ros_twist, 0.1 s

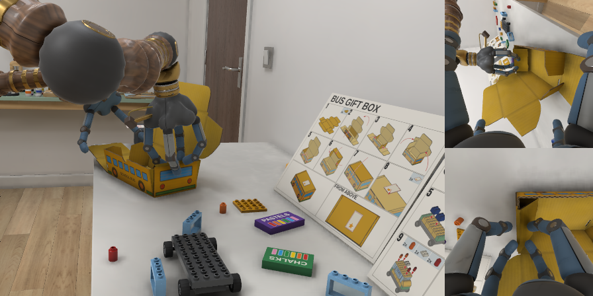R 668 -196 79, 23 7 -97, 56 81 19, 46, tips 0 -33 178, 35 3 180, 0 33 179, -20 3 168. L 608 50 153, 19 -91 -37, -69 14 -71, 195, tips 0 137 159, 139 0 162, 0 -137 162, -138 0 162. Base. Camera 191 -1131 371, 53 82 -23, 84 -53 6

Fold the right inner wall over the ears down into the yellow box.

right_twist: {linear: {x: 0.000, y: 0.000, z: 0.000}, angular: {x: 0.00, y: 0.00, z: 0.00}}
right_gripper: {position: 0.046}
right_thumb: {thumb_x: 0.000, thumb_y: 0.000, thumb_z: 0.000}
right_index: {index_x: 0.000, index_y: 0.000, index_z: 0.000}
right_middle: {middle_x: 0.000, middle_y: 0.000, middle_z: 0.000}
right_ring: {ring_x: -0.017, ring_y: -0.007, ring_z: 0.004}
left_twist: {linear: {x: 0.009, y: -0.040, z: -0.011}, angular: {x: 0.00, y: 0.00, z: 0.00}}
left_gripper: {position: 0.195}
left_thumb: {thumb_x: 0.000, thumb_y: 0.000, thumb_z: 0.000}
left_index: {index_x: 0.000, index_y: 0.000, index_z: 0.000}
left_middle: {middle_x: 0.000, middle_y: 0.000, middle_z: 0.000}
left_ring: {ring_x: 0.000, ring_y: 0.000, ring_z: 0.000}
cmd_vel: {linear: {x: 0.000, y: 0.000}, angular: {z: 0.00}}
